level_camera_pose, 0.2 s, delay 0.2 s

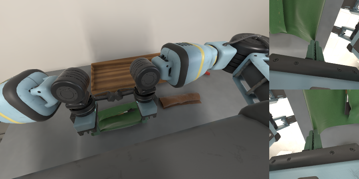R 38 394 160, 5 97 -24, -24 25 94, 2. L -141 392 114, 6 97 -25, 24 -25 -94, 2. Base. Head -14 52. Camera 501, 0 78 62, 100 0 0
R509599290505597476476525594002 L465598278506597475524475406002 B500500500 E500500

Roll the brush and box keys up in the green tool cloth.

R506592303506597476476525594003 L461592291506597475524475406003
